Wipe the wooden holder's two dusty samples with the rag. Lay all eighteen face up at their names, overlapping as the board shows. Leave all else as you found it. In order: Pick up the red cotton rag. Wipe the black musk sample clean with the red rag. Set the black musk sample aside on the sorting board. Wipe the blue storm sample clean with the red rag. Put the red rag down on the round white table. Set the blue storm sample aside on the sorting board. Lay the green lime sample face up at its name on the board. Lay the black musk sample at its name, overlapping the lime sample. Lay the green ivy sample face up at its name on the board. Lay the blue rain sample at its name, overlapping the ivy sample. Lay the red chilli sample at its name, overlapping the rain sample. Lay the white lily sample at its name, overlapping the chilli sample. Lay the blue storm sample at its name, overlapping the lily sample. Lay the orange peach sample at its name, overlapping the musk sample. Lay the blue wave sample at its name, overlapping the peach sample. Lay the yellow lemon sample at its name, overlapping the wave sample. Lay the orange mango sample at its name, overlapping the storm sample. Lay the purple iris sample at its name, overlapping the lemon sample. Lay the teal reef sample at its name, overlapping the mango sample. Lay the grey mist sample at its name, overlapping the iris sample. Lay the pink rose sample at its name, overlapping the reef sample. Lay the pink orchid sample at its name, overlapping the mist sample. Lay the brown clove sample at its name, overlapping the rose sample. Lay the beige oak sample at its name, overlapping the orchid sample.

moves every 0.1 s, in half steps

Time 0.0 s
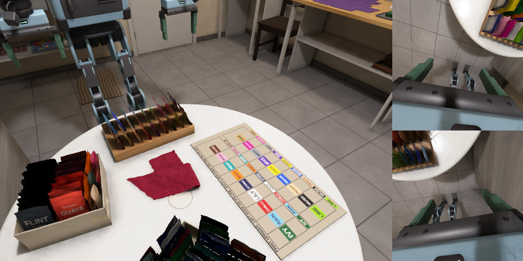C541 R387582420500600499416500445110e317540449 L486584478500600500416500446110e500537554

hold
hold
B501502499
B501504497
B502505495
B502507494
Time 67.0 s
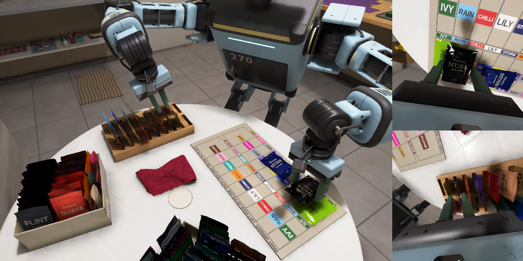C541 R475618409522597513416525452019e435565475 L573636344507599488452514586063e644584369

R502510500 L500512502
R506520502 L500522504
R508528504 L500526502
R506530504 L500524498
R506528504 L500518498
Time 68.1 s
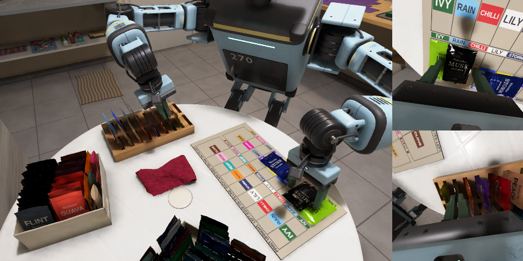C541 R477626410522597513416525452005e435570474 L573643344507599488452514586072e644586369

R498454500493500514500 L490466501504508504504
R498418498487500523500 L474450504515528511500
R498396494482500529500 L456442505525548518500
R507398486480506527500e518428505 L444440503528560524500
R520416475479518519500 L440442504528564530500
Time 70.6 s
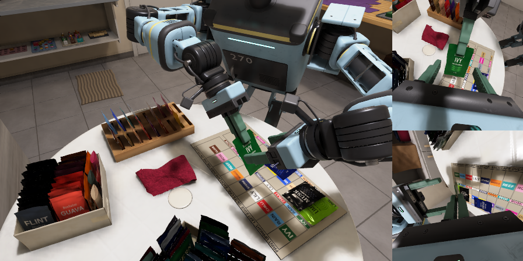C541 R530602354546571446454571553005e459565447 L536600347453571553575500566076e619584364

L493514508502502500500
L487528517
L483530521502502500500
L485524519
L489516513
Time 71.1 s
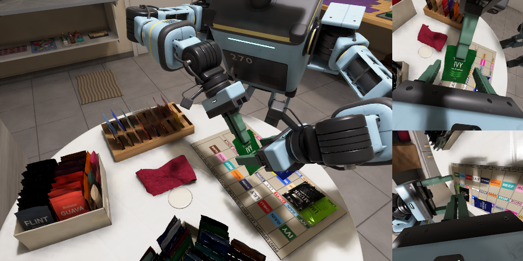C541 R530602354546571446454571553005e459565447 L532607351454570555576499565076e618588364

L495510508
hold
hold
L500500498500500500484
hold
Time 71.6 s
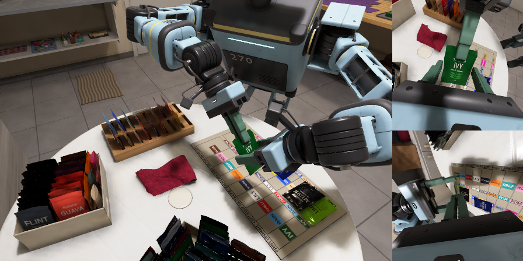C541 R530602354546571446454571553005e459565447 L532607352454570555576499565068e618589364

L500500500
hold
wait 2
R500500500500500500514
hold
hold
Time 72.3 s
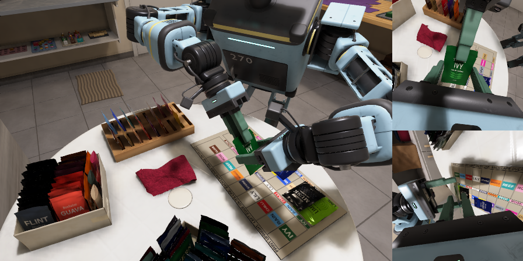C541 R530602355546571446454571553019e459565447 L532607352454570555576499564063e618589364

hold
R494492506 L502502498
R487480515 L506508494
R466476528500494504500 L511518487500494494500
R438484542503486512500 L517528477499484482500
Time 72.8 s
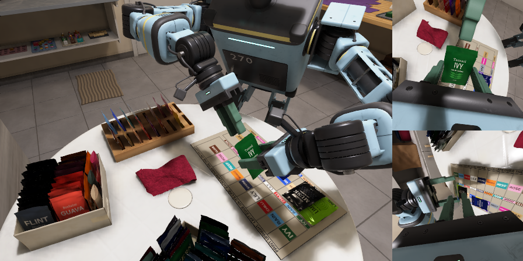C541 R524598359546572448450570552019e456563450 L534610350455572553574497567063e619589364

R413498549503476520500e453496545 L522536469500472468500e502498500
R397514550504468526500e455502545 L528542462497462456500e504480498
R391526551504462528500e459512543 L532544460495454452500e508474498
R389528553506460528500e462516540 L531542458493450452500e502480498
R389526553506460528500e468512538 L530544460491446454500e500486498
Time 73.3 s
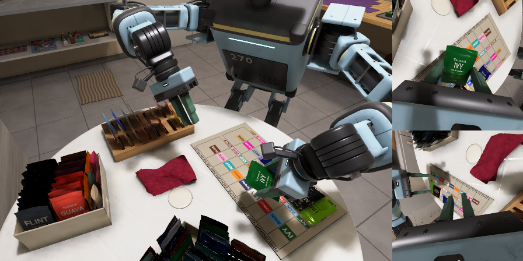C541 R495602373541584464421552533019e443565462 L542622339470589535535476591063e620585364

R389526551506458526500e472510534 L529542458489444457500e500488500
R389526551507456522500e478510531 L531542458488444461500e500490500
R387526551507456520500e482506525 L531542458484442463500
R387524551507456520500 L532540460482444467500
R389524553509456517500 L530538462480446471500
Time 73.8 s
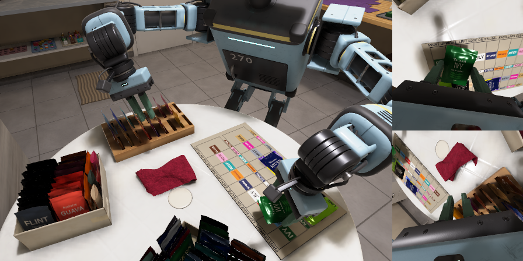C541 R464609387534593485406534499019e437568470 L551633328491599511475487596063e620583364

R389524551509456515500 L524532466483452477500
R389524551509454513500e495504508 L518524475485464485500
R389524551511454511500e500500500 L513514483489476491500
R395522549511456509500e504500492 L508506494496488494500
R408520542508462507500 L500502498
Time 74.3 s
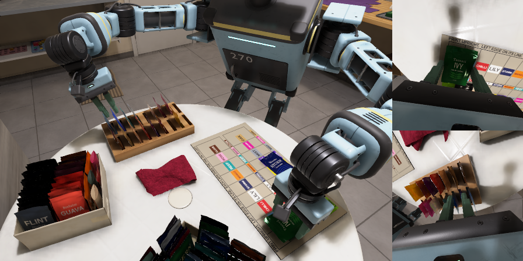C541 R434615401526596507411526463019e436569472 L554638323501600500451500587063e619582364

R428516532508470505500 L500504500500500500500
R453510521506480504500
R477504509502490502500
R492502502500496502500
hold
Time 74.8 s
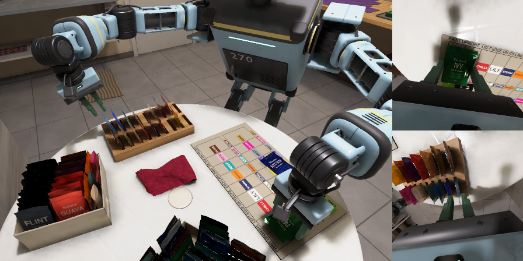C541 R425617404523597513416526452019e437570471 L554638323501600500451500587063e619583364

hold
hold
R500512502502498500500 L498510500
R502526504502498502500 L498520500
R506534504 L498524500
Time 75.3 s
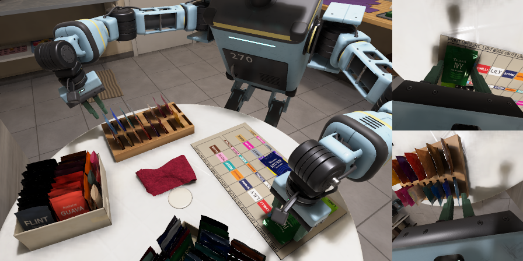C541 R426621405521597514416526452019e437571471 L554641323501600500451500587063e619584364

R508532505 L500522500
R506528506 L500516500
R504524504500500500487 L500510500500500500509
R502514500
R502504500 L500502500
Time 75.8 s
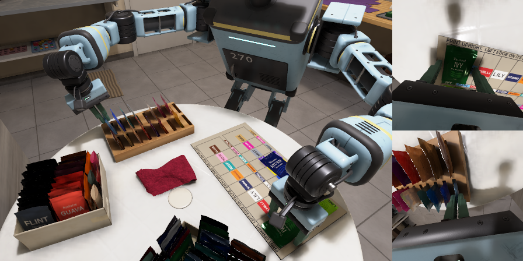C541 R427627406522597514416526452005e435575473 L554644323501600500451500587072e618585364

hold
R500498500498500500500 L500498500
R500482500496500506500 L500484502500502502500
R498456500493500512500e491466519 L496466506502508504504
R498422498487498523500 L487448517511528511500
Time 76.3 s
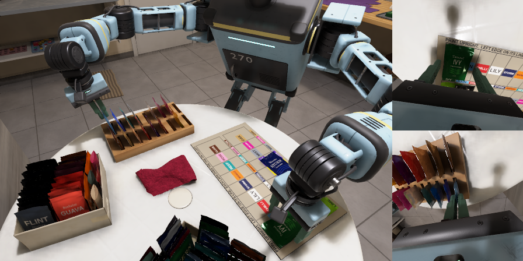C541 R427620406515598510415518451005e434571475 L553639324498600502456497590076e619584364

R498398496482500529500 L478438529519548521500
R507396492480504527500 L472436536522558529500
R523412485481510521500 L470438540520562533500e502486498
R554444469482522507500e506472500 L470438540516562537500
R583478455483532491500e511482483 L470438540515560541500
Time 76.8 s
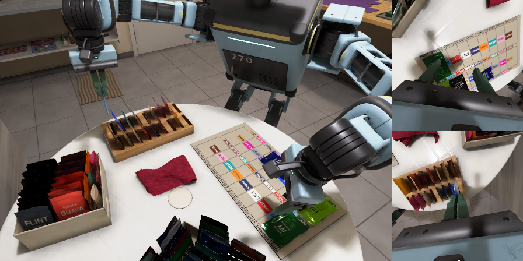C541 R435598401497600491408494461005e433560481 L545621334477594526515477596076e620581364

R603494448485538481500 L470436540513560545500
R609502447485540477500 L470436540509558548500
R611502445484542475500 L470434540505554550500
R609502445486542473500e516506465 L472440538505550548500
R611502445488540471500e518506465 L478452529503540542500
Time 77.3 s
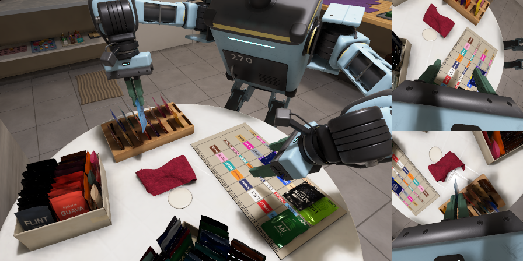C541 R465598386514596476401513497005e437560473 L538604345458576549568491573076e619583364

R611504445490540471500e522506461 L483464521500528532500
R609506445492540468500e522512461 L493480512501514518500
R607504445492538468500e524510460 L496490504500506508500
R607508445492536466500e527512458
R609508445494536466500
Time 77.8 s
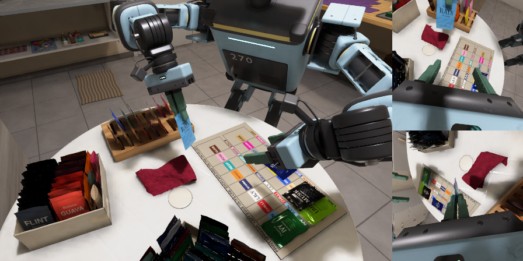C541 R496600371530587461415543529005e444563462 L536600347454571553576500565076e619584364

R609506445496536466500 L500500500
R607506447498534464500
R601506450498532464500e539514457
R595506452498530466500e542512459
R578504461498524472500e536514466
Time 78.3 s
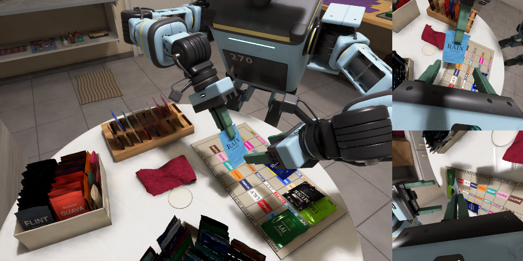C541 R524602358543575449445566550005e455567450 L536600347454571553576500565076e619584364

R554502471501516478500e527508478
R527502484501510488500e515508487
R512500493e506504496 L500498500500500502500
Re500504500
R500498498498500498500 L500498500
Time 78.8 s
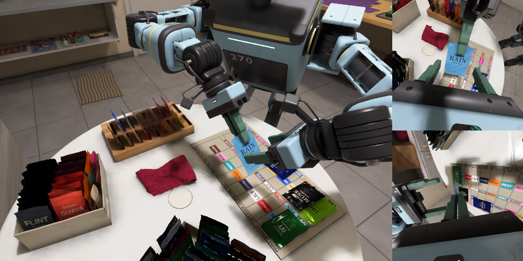C541 R530602355546571447453570554005e459569446 L536600347453571553576500565076e619584364

hold
R498500500
hold
hold
L493514508
L487528517502502500500
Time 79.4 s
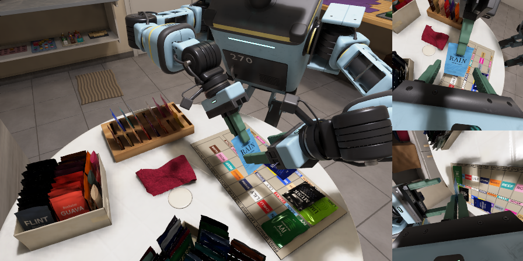C541 R530602355546571447454571553005e459569446 L535601348453571553576500565076e619585364

R500500500 L483532519
L485526519
L489516515
L494510506
L498504502
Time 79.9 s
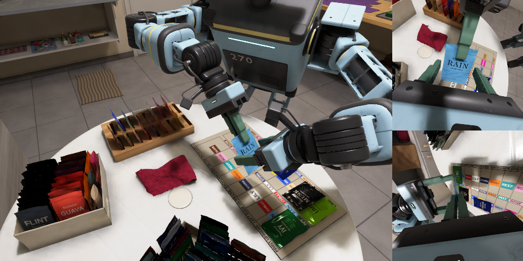C541 R530602355546571447454571553005e459569446 L532607352454570554576500565076e619589364

hold
hold
L500500500500500502484
hold
hold
hold
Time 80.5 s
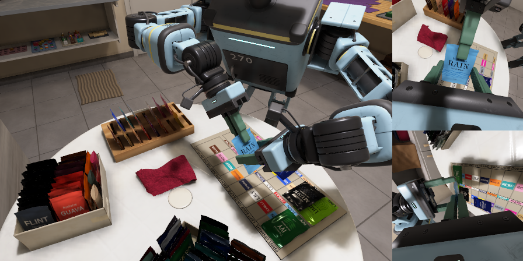C541 R530602355547571447454571553005e459569446 L532608352453570554576500565063e619589364

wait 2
R498500500500500502514
hold
R500500500500500500500
hold
R496494504 L502502498
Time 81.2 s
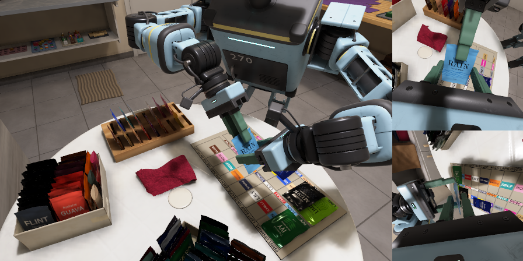C541 R530602355546571447453570554019e459569446 L532608352453570555576500565063e619589364

R489480515 L504508494
R468476528500494506500 L509518487500494492500
R443486544501482516500e464484532 L515528481499484478500
R419504553504468528500e457490543 L521536477496472464500
R403520558506456534500e460502539 L522542475493460454500
